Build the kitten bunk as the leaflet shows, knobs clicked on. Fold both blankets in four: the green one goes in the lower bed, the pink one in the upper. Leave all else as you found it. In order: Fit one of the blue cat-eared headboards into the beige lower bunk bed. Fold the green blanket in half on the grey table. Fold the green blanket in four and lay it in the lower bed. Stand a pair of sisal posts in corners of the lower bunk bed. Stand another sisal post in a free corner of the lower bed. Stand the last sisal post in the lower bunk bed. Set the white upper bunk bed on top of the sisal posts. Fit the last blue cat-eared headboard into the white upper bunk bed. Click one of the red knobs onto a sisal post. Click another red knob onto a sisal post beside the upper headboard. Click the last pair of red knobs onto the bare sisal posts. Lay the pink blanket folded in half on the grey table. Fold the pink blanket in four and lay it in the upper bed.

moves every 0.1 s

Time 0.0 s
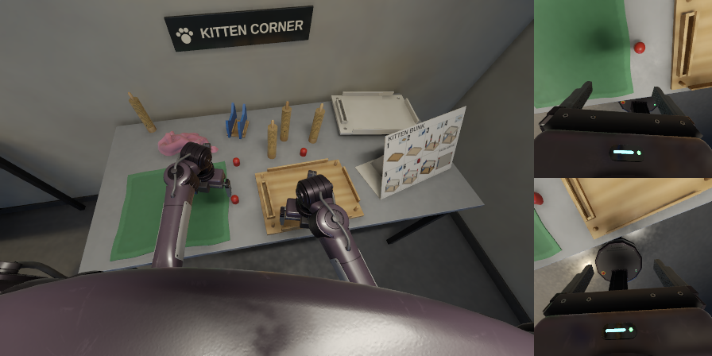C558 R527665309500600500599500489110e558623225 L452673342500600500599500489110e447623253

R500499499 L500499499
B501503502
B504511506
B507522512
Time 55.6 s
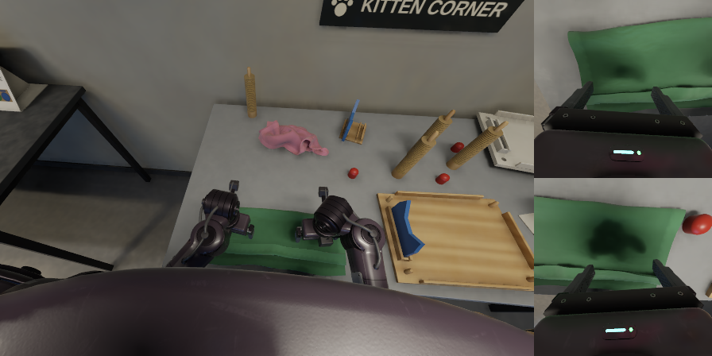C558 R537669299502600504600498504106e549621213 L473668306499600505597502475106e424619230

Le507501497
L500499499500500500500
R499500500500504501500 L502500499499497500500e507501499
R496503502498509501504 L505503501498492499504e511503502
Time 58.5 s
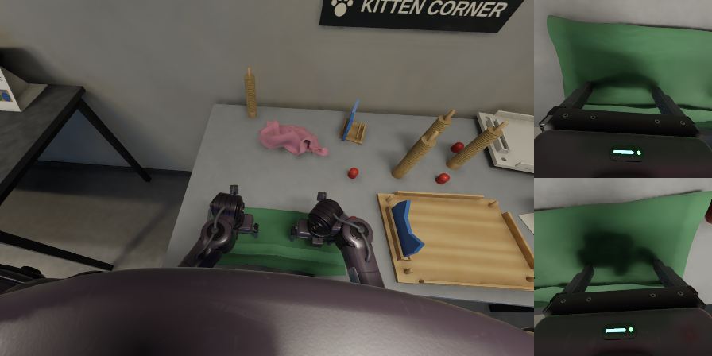C558 R535679301500600500599500489110e555622217 L475679307500600500599500489110e433621229

R499499496 L500499496
R499499494 L499498494
R499499492 L499499491
R499499490 L499500490
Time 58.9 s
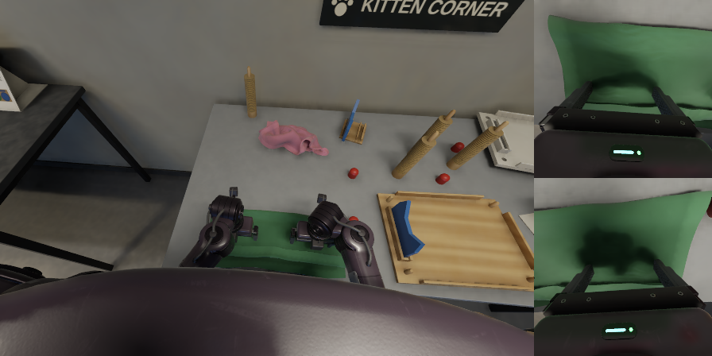C558 R535679298500600500599500489110e555621214 L475679304500600500599500489110e431620227

R499500490 L499500490
R499500490 L499499490
R500500490 L499500490
R499500490 L499500490
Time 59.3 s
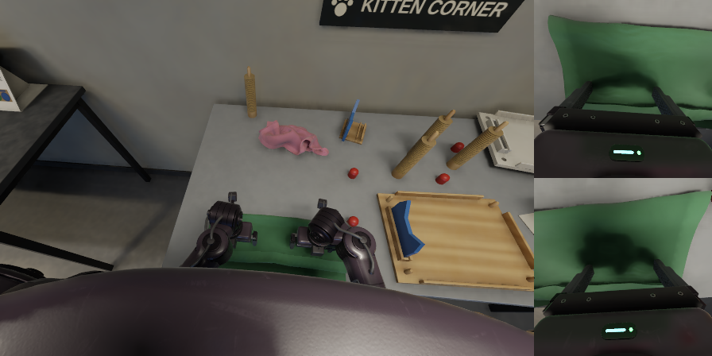C558 R535679294499600500599501489110e556620211 L475679300500600500599500489110e429619224

R499500490 L500500490
R499500490 L500500490
R499500491 L499500491
R500500492 L499500492
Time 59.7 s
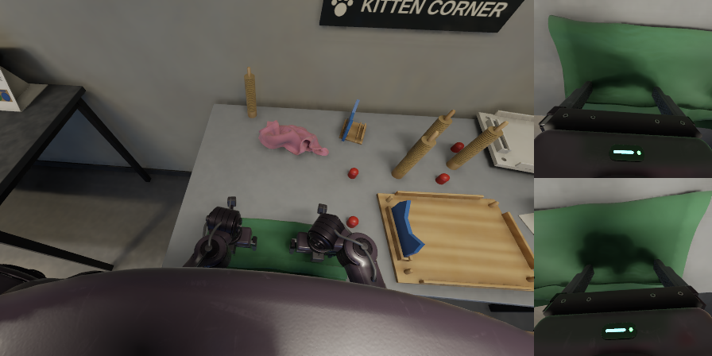C558 R534679290499600500599501489110e558619208 L474679296500600500599500489110e427618222

R500500494 L499500494
R499500495 L500500495
hold
hold
hold
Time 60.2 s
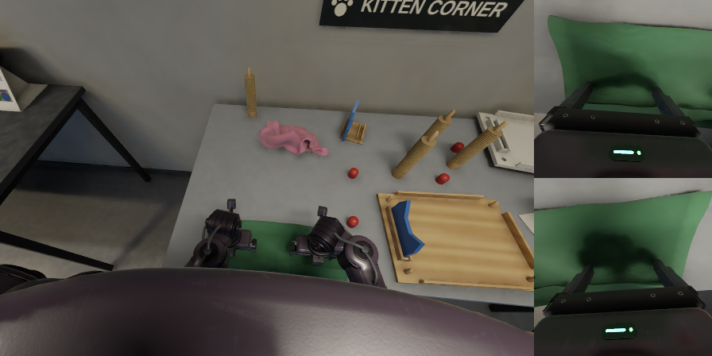C558 R534679289499600500599501489110e559619206 L474679295500600500599500489110e426617221

R500500502 L500500502
R501500505 L500500505
R501500509 L500499509
R501500512 L501499512
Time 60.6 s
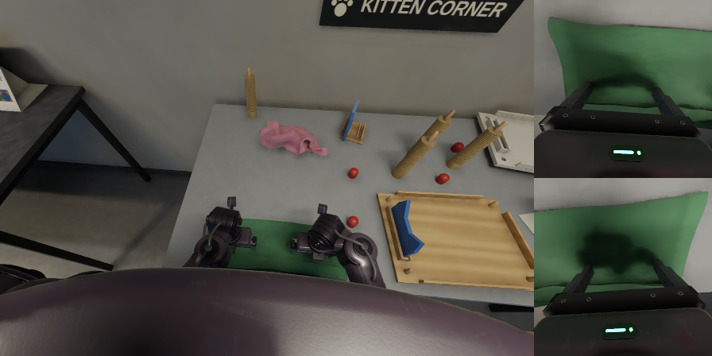C558 R534679291499600500599501489110e558619209 L474679298500600500599500489110e427618222

R501500515 L501500514
R501500515 L501500516
R501500515 L502500516
R501499515 L501500515
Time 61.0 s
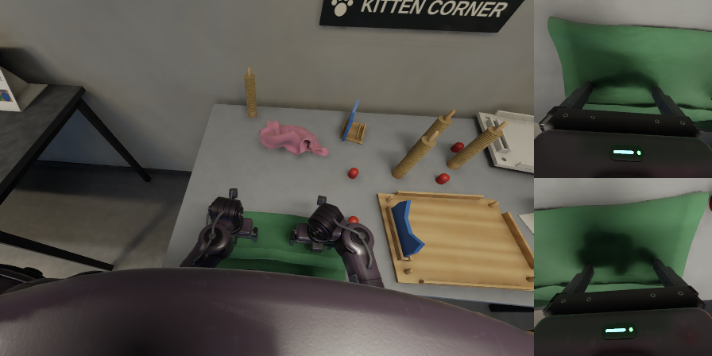C558 R535679298499600500599501489110e555621214 L475679304500600500599500489110e431620227

R501499516 L501499515
R501500516 L501499515
R502500515 L501500516
R502500515 L501500516
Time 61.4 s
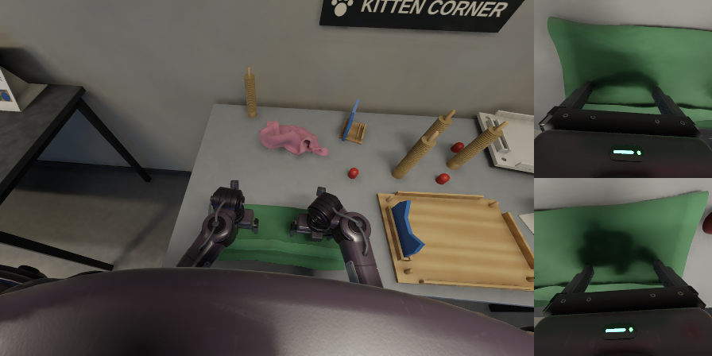C558 R535679305499600500599501489110e553622220 L476679311500600500599500489110e435622232

R501500516 L501500515
R501500515 L501499515
R501499514 L501500514
R501499512 L501500512
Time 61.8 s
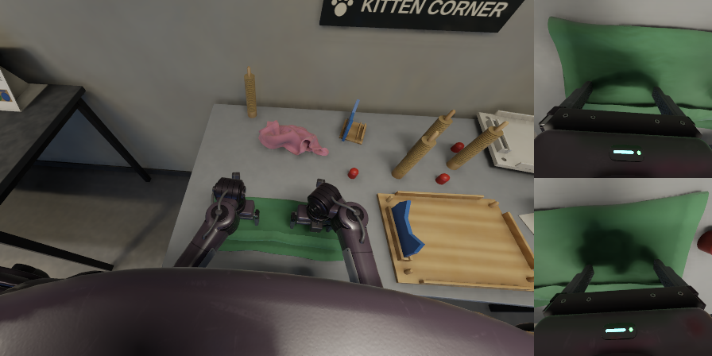C558 R536679312499600500599500489110e552623227 L476679318500600500599500489110e438623237

R500500508 L501499508
R500500505 L500499504
L500500502
hold
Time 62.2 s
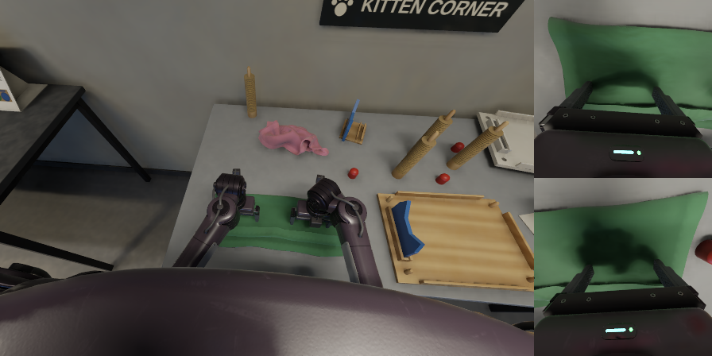C558 R536679315499600500599500489110e552623229 L476679321500600500599500489110e440623239

hold
hold
R500499499 L500499499
L500498499
R500498499 L500498499
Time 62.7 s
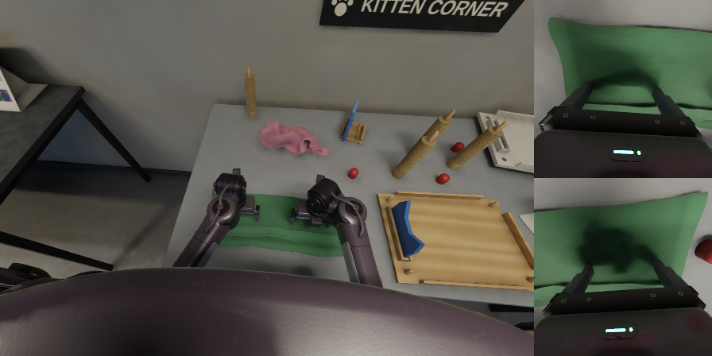C558 R536679315499600500599501489110e552623229 L476679321500600500599500489110e439623239

R500497498 L500497498
R500497496 L500498496
R499499494 L499499494
R499500493 L499499492
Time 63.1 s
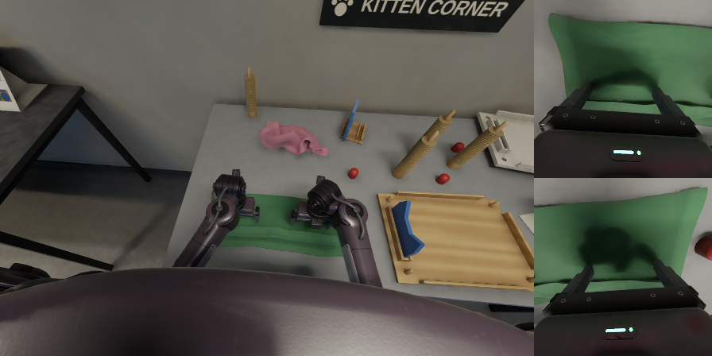C558 R536678313499600500599501489110e552623228 L476678319500600500599500489110e439623238

R499500492 L499500491
R499499491 L499500491
R500499491 L499499491
R500500490 L499499491
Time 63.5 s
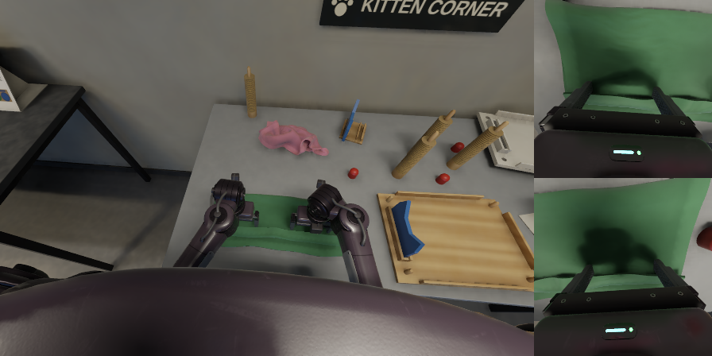C558 R536678309499600500599501489110e552623224 L476678316500600500599500489110e437622235

R499500490 L500500491
R499499491 L500500490
R499499491 L499500490
R499500491 L499499491
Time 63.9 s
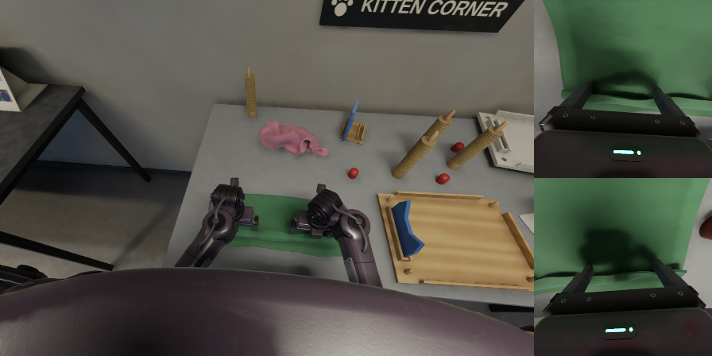C558 R535678306499600500599501489110e552622221 L475678312500600500599500489110e435622232

R499500492e500499497 L499499493
R500500494e499500499 L499500495
R500500496 L500500496
hold
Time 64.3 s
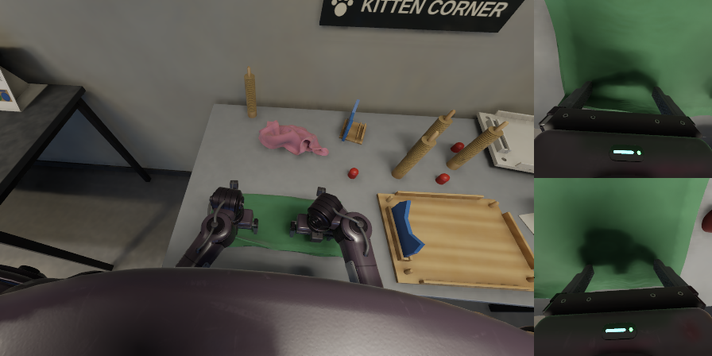C558 R535678304499600500599501489110e553622219 L475678310500600500599500489110e434621230

hold
hold
hold
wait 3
Re505496502 L500500499e502496500
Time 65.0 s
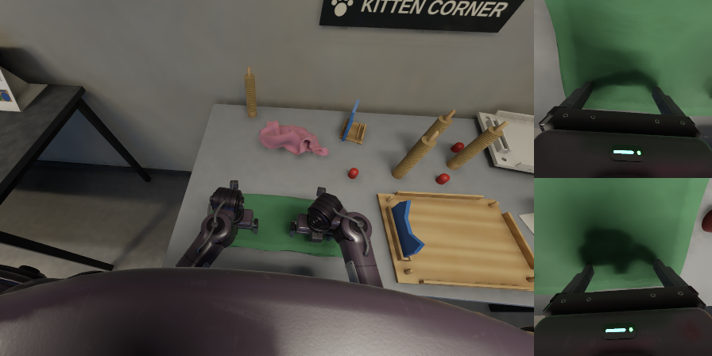C558 R535678304499600500599501489110e552622219 L475678310500600500599500489110e434621230

Re509492503 Le503491499
Re510490504 Le504490499
Re511489504 L500501499e505489499
Re512487504 Le506487499
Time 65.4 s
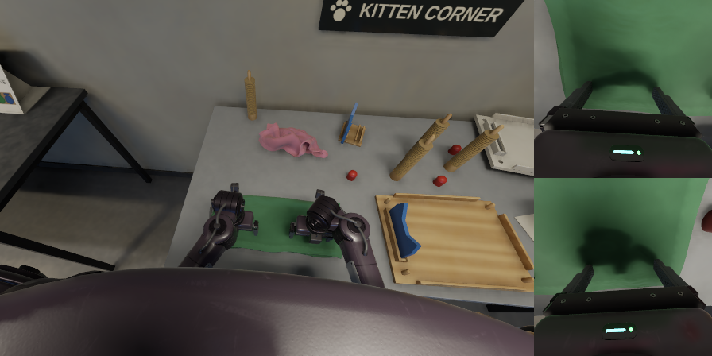C558 R535683304500600500599500489110e556622220 L475683310500600500599500489110e435622230

Re514484505 Le506484499
R500501499e516482506 Le507483499
Re516481507 Le508481499
Re515480508 Le508481500
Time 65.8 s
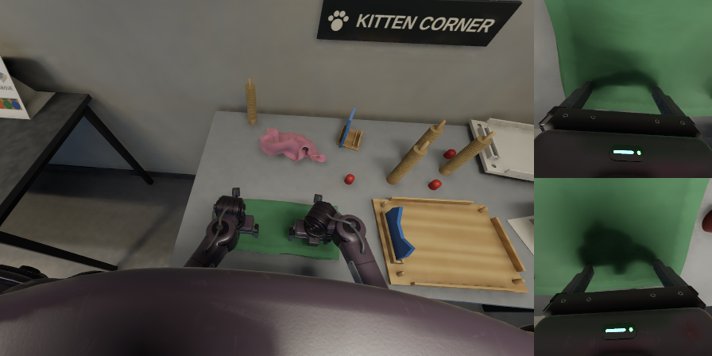C558 R535691304500600500599500489110e563622223 L475691310500600500599500489110e438622229

Re513479508 Le508481501
Re512479508 Le508481501
R499499499e510479508 Le508481502
Re508479508 Le508481503
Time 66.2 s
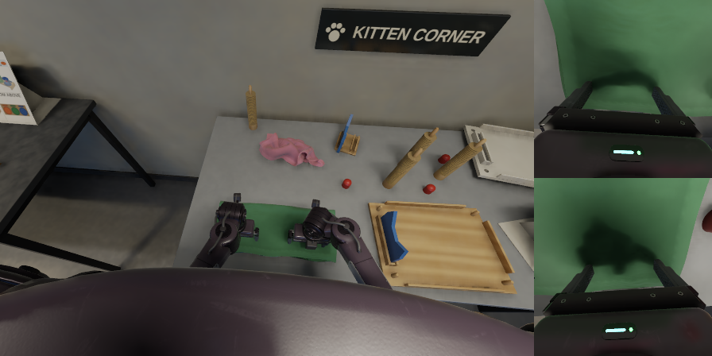C558 R535700304500600500599500489110e568622226 L475700310500600500599500489110e442622230

Re507479508 Le507481503
Re506479509 Le507481504
Re505479509 L500499499e507481504
Re503481508 Le506482505
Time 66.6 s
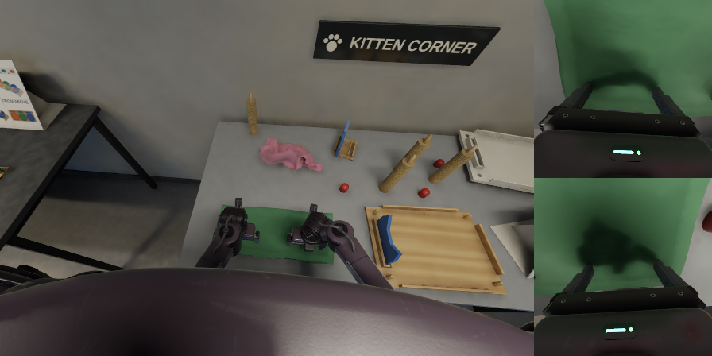C558 R535709303500600500599500489110e571622230 L475709310500600500599500489110e445622231

Re502484507 Le505485505
Re501487506 Le504488504
Re500490505 Le503491503
R500498499 L499498499
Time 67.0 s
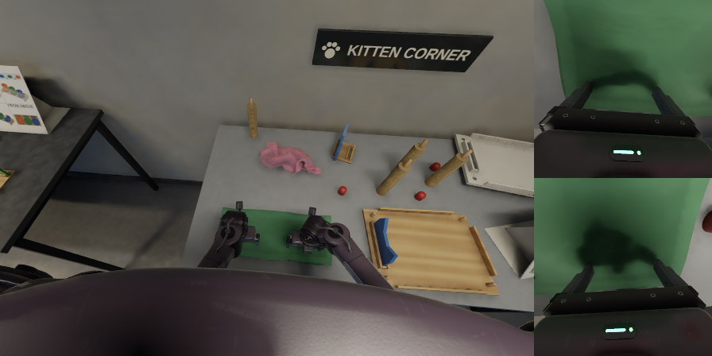C558 R535715303500600500599500489110e571622232 L475715310500600500599500489110e447622233

R499498499e499495502 Le501495502
hold
L500499500
hold
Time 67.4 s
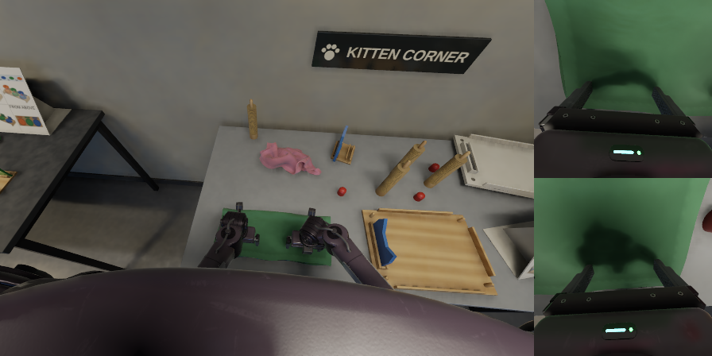C558 R535716303500600500599500489110e571622233 L475716310500600500599500489110e447622233

hold
hold
R500498499501500500500 L500495501500503500500
R499496498501500500497 L500491505500507500492
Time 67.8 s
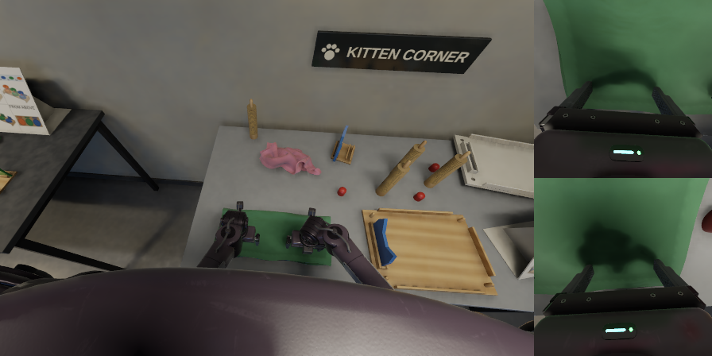C558 R535715303499600501599501489110e572621232 L475714310500600500599500486110e447622233

R498495497502500499500 L500486510501512500500
R498493497502500499494 L501483512501516500488
R498492496502500500500 L502485512500518500500
R498492497503500500494 L503488512500519500497
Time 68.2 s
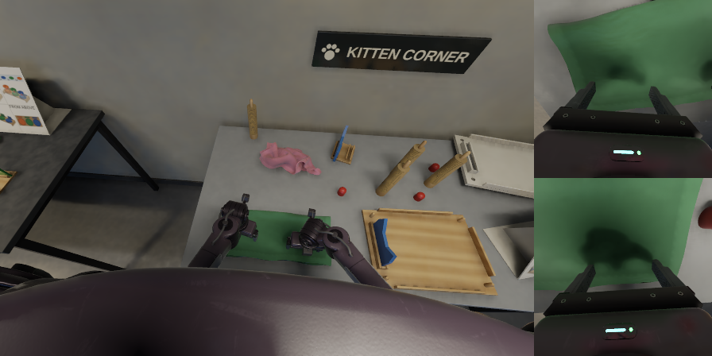C558 R534713302500600504599500489102e574621230 L476708316500600500593500462095e444623236

R497493496503500499500 L503492511500519500500
R497494496503500499497 L503496509500519500500
R497494497 L503497508500519500500
R496494497502500500496 L503497509500518500495
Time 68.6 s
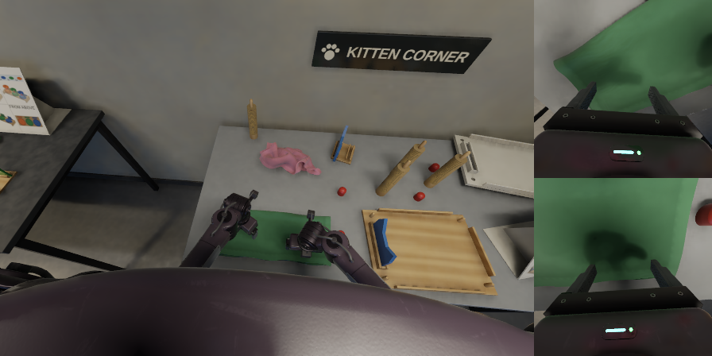C558 R533710301501600508599500489095e576620228 L477706320500600500577500437090e442623241

R495494496503500500500 L504497509500518500500
R495495496503500500496 L504498508500519500500
R495496496503500500500 L503497509500519500500
R494496496503500499496 L503497509500518500495
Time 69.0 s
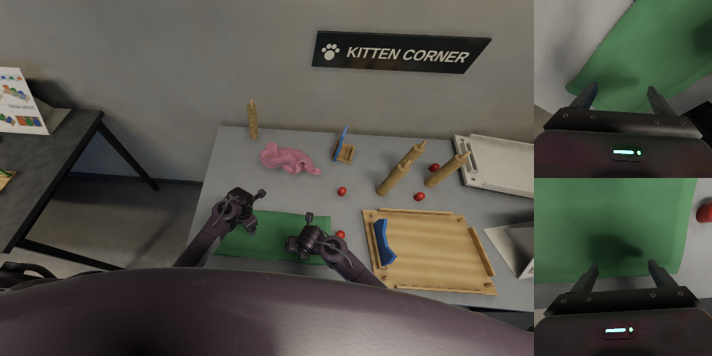C558 R530708300501599512599500489087e579619227 L479706325500600500556500417085e441623246

R493496496503500499500 L503497509500518500500
R493497497503500500495 L503498509500519500500
R493497497503500500500 L503498509500519500500
R493497497503500500496 L504497509500518499495
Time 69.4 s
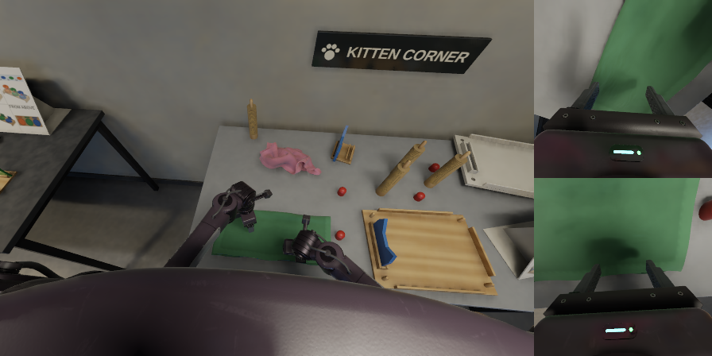C558 R527707298502599516599500489078e581618227 L481705329500600500530500405080e441623252

R493498497503500500500 L504497509500518499500
R493498497503500500500 L504497509501518500500
R492498497503500499500 L503498508501519500500
R492498497503500499496 L504497508500519500496
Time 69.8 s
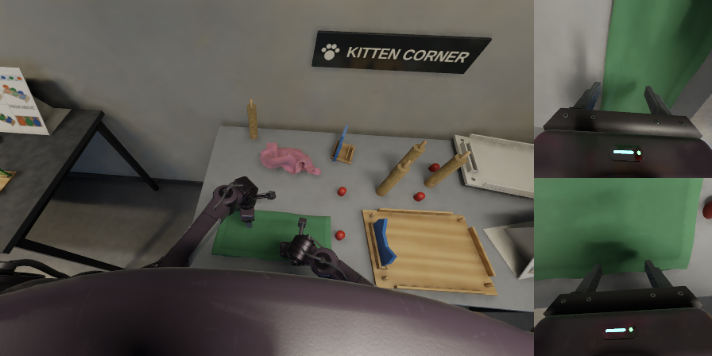C558 R524706297503598521599500489074e583618229 L483704333500600501501501400076e441622258

R492498498503500500500 L505498506499518500500
R492499499503500500500 L507499504499518500500
R492500498 L509499502500519499500
R492499499502499500496 L510499500500519499496
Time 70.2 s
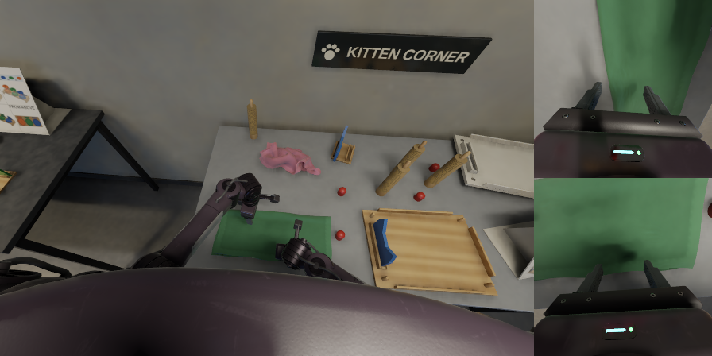C558 R521706297503597524599500489070e584618231 L486704335501600500472500404072e442621263

R491499499503500500500 L510500499499518500500
R492499499 L510500500499518500500
R492499499502500500500 L511500500499518499500
R491499499503499500496 L511499499499519499496
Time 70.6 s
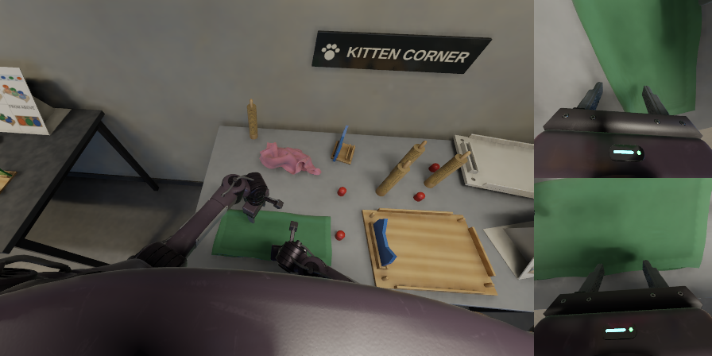C558 R517706297503596528599500489066e583618233 L491704335501600498446498416068e443619269

R491499499 L510499499499519499500
R492499499502500500500 L511500499499518499500
R492500499502500499500 L511500500499518499500
R492500499502500499496 L510500499499519500496
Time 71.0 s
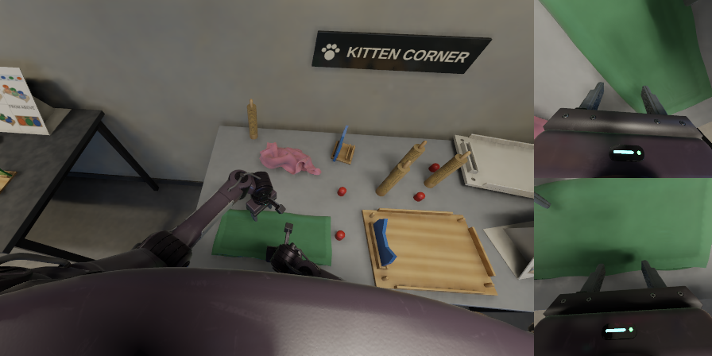C558 R513706297504595531599499490062e582618236 L496704335501600496424498435064e445617274

R492499500503500500500 L510500499499519500500
R491499500 L510500500499518499500
R491501499502500500500 L510499500499518499500
R492501499 L511499499499518499496
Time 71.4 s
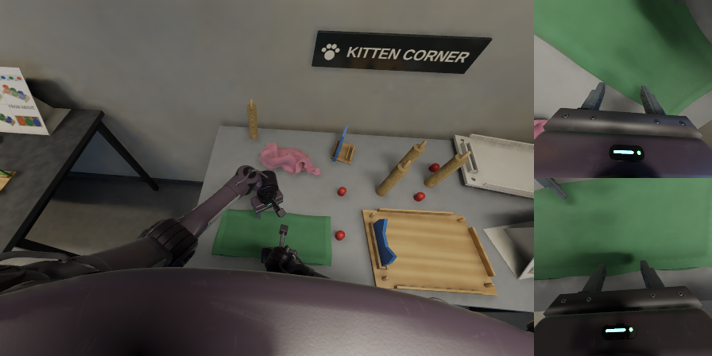C558 R510706297504594534599500490062e580619239 L501705335500600494409498459060e448614280

R493501500502500500500 L510501499499518499500e511493510
R492502500502500500500 L509502499499519499500
R492503501 L509503499499519499500
R493503501501500500500 L508504499500518499500
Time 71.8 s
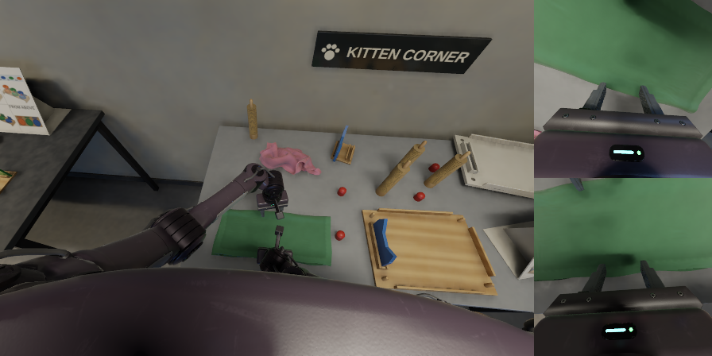C558 R506708298504593536599500490062e577619241 L505706335499600493401498487060e453611284

R494503500 L507505499499517499500
R494502500501500500500 L506505499499515499500
R495501500 L504503499500511499500
R497501500501500500500 L503501498500508499500
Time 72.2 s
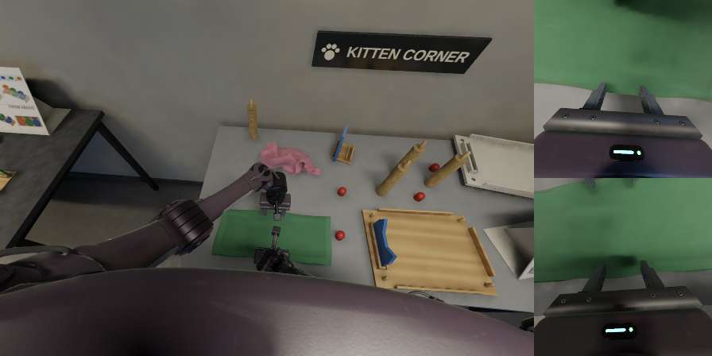C558 R504709298504593537599500490062e575620242 L507708335499600492400500508060e457607288

R498500499 L501500499
hold
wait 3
L499499498
hold
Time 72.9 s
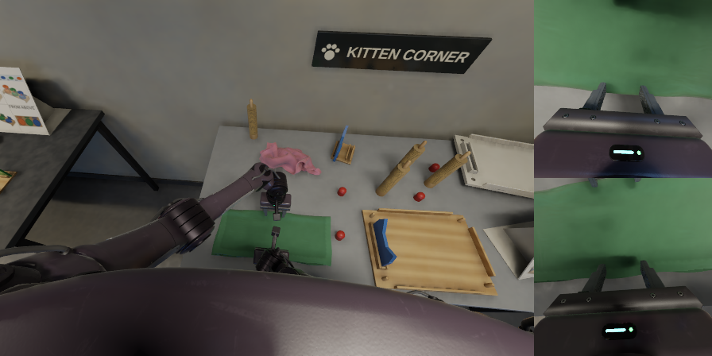C558 R504709298504593537599500490062e575620242 L508709335499600492400500510060e458607288

hold
hold
R499502499 L500501498
R499504499 L500504498
R499506499 L501506499
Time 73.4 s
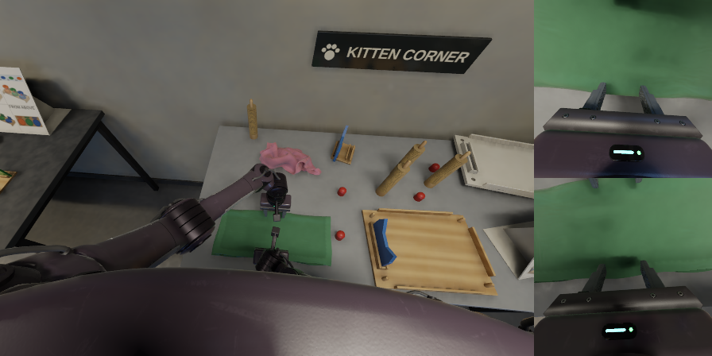C558 R504710298504593537599500490062e574620242 L508710335499600492400500510060e458607288

R500508500 L501507499
R499509500 L502508498
R499508500 L501509498500501500500
R499508499 L501508498
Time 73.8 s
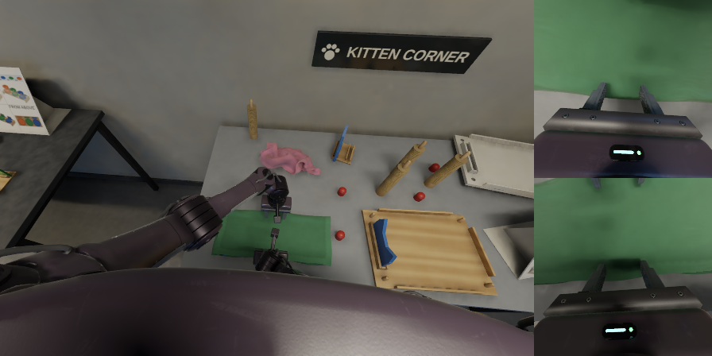C558 R504714299504593537599500490062e572621242 L509714335499600491401500511060e463605289

R499508499 L500508498e513494501
R499506500500500499500 L500506498e511496500
R499504500500500499497 L500504498e509497500
R499502499500500500496 Le505498500
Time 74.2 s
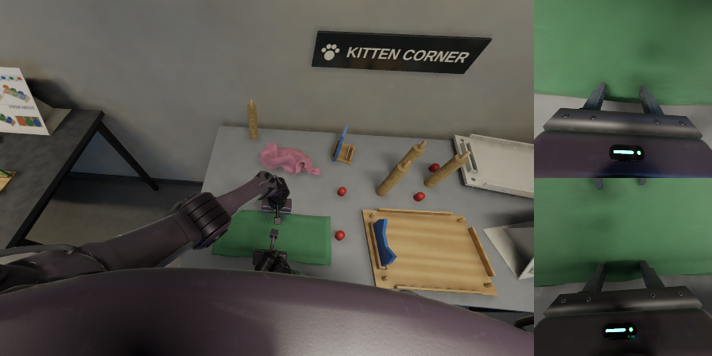C558 R503717299505593537599499490062e569621242 L509717335499600491401500511060e467603289

R500501499500500500508 L499500498
hold
hold
hold
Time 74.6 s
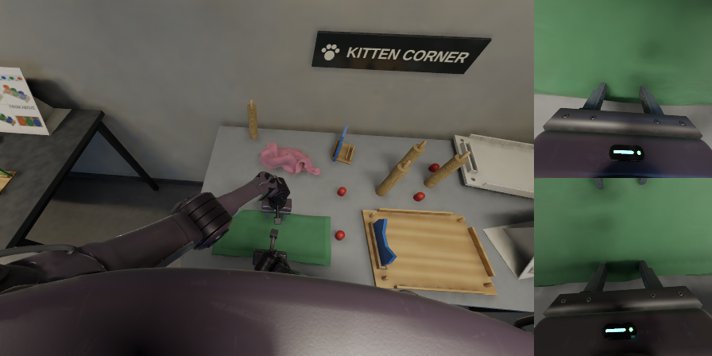C558 R503717299504593537599499489058e569621243 L509717335499600492401500511060e468603289

hold
hold
hold
R500501499500500500492 L499500498500500500492
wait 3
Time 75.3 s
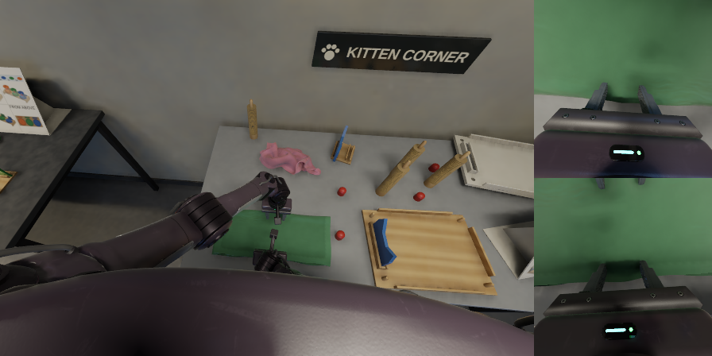C558 R503717299504593537599500489059e569621243 L509717335499600492401500511052e468603290

hold
hold
R501501499500500500493 L499500498500500500492
hold
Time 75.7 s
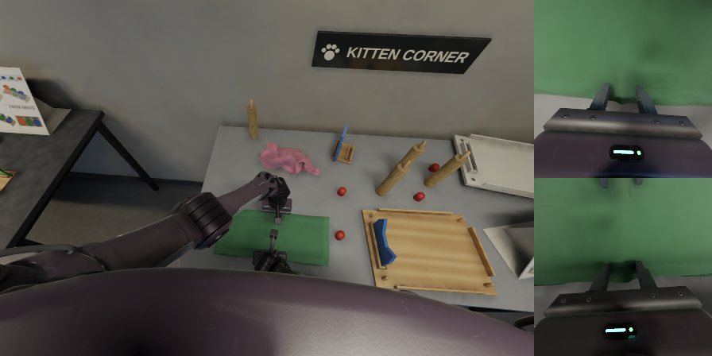C558 R503716299504593537599500489045e570621242 L509717335499600492401500511045e468603290

hold
hold
R501502499500500500492 L498500497500499500492
Re501500504
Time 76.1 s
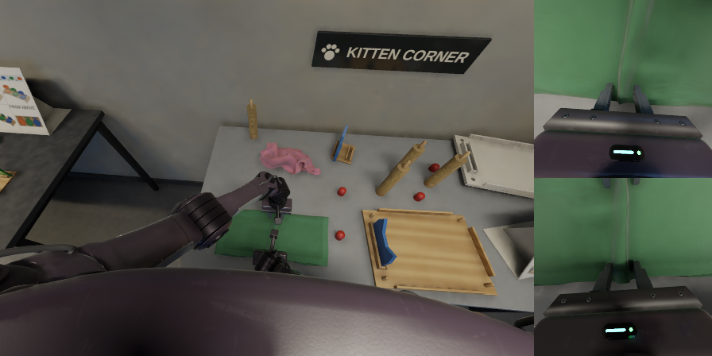C558 R503717299504593537599500489037e569621242 L509717335499600492401500510037e467603289

R500501499
hold
hold
R500501499500500500492 L498501497500500500493
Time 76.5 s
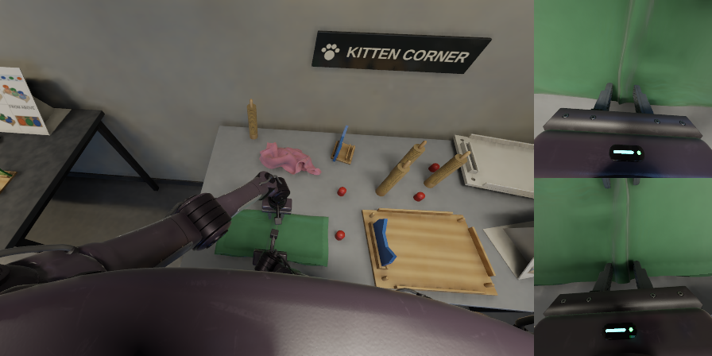C558 R503716299504593537599500489031e570621243 L509717335499600492401500510031e467603289

hold
hold
hold
R501501499500499499492 L498500498499500500492
hold
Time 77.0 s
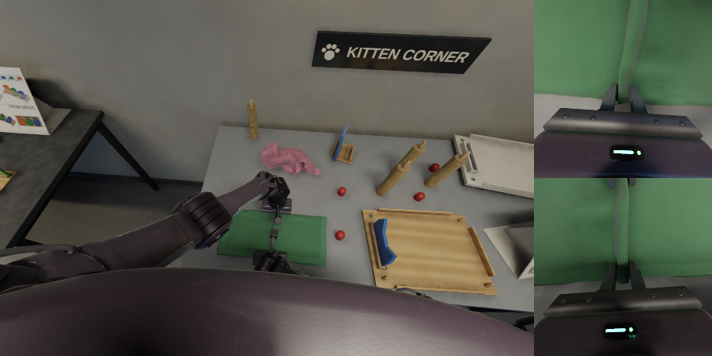C558 R503716299504593538599500490022e570621244 L509717335499600491401500511023e468603290

R500502499500500500500
hold
R500501499500500500492 L498500498500500500490
L498500498500500500490
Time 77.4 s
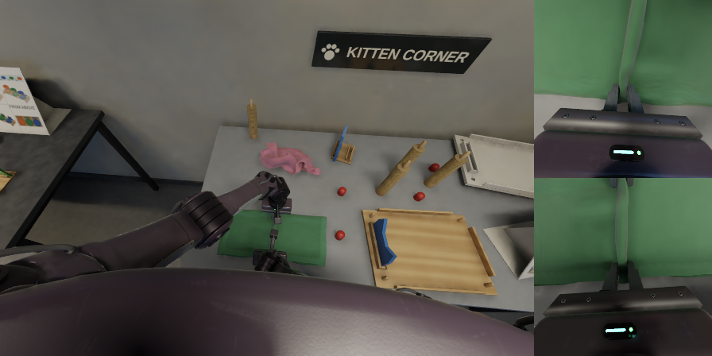C558 R503716299504593538599500489016e570621244 L509717335499600491401500511015e468602290

L498501498500500500492
L498501498500500501492
R501501499499500500492 L498500497500500501497
hold
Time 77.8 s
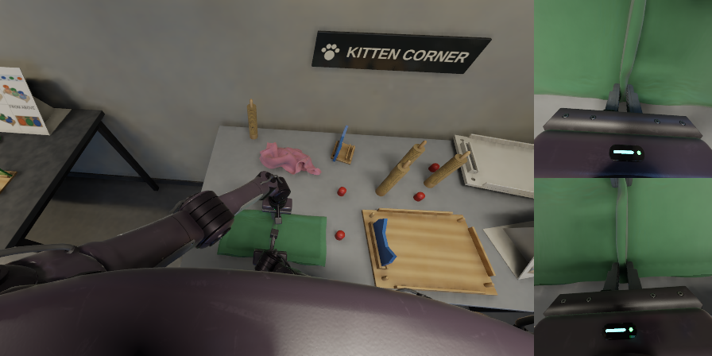C558 R503716299504593537599500489013e570621243 L509717335499600491401500511012e469602290

L498501498500500500497
hold
R500501499500500499493 L498500497500499500490
hold
